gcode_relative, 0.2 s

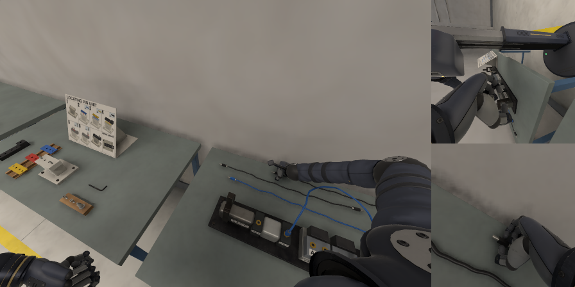R 513 -483 -4, 9 11 -99, 78 -63 0, 9, tips 18 29 106, 18 64 108, 7 44 74, -10 40 66, -22 39 60. L 283 277 190, 39 -61 -69, 84 54 -1, 16, tips 17 -25 106, 17 -69 108, 6 -44 74, -10 -40 66, -22 -39 59. Base. Camera 128 -21 745, 68 -19 -71, -27 -96 0

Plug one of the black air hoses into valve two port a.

T1 G91 G1 X0.0 Y0.0 Z0.0 A0.0 B0.0 C0.0 S5.3
T1 M100 (thumb) -0.1 1.2 -0.2
T1 M100 (index) 0.8 -3.1 0.0
